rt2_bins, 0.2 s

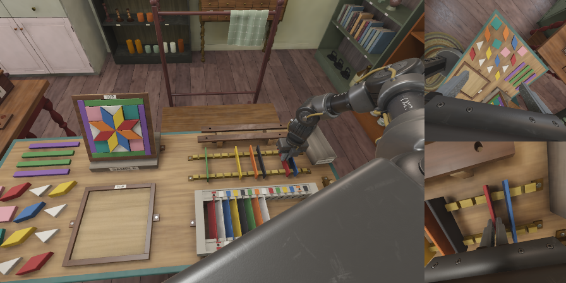R 417 -521 45, 0 0 -100, -39 -92 0, 5. L 640 516 431, -2 -1 -100, 99 11 -2, 110. Camera 141 5 804, 52 -30 -80, -46 -89 3

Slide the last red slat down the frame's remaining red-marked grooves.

0 128 128 129 128 128 128 255 128 128 128 128 128 128 0
